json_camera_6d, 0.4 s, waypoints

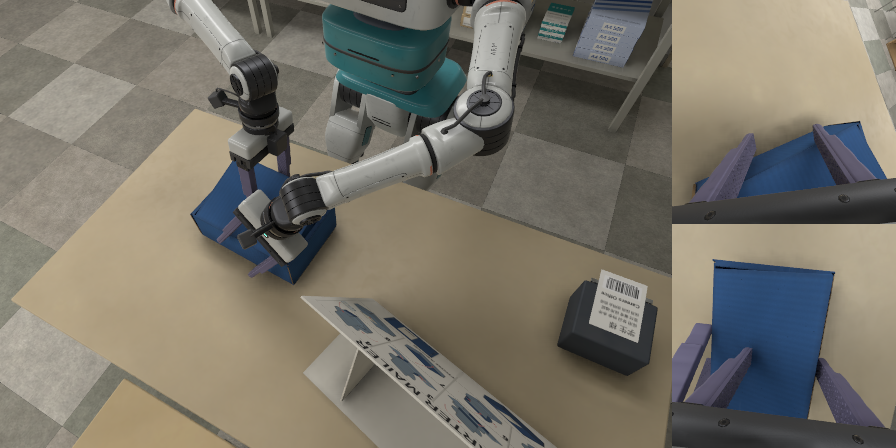R -135 -69 921, -2 64 77, 54 -64 55, 88. L -190 59 891, -54 37 75, -65 -75 -10, 80. Base. Camera 823, -6 -55 -83
{"right": {"position": [-0.135, -0.069, 0.921], "rotation": [-0.839, -0.425, 0.339, 0.544, -0.638, 0.545], "gripper": 0.088}, "left": {"position": [-0.190, 0.059, 0.891], "rotation": [-0.529, 0.547, -0.648, -0.652, -0.752, -0.103], "gripper": 0.080}, "base": [0.000, 0.000, 0.000]}

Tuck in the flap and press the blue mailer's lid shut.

{"right": {"position": [-0.133, -0.070, 0.926], "rotation": [-0.839, -0.423, 0.342, 0.544, -0.646, 0.535], "gripper": 0.088}, "left": {"position": [-0.191, 0.058, 0.892], "rotation": [-0.529, 0.547, -0.649, -0.651, -0.752, -0.102], "gripper": 0.080}, "base": [0.000, 0.000, 0.000]}
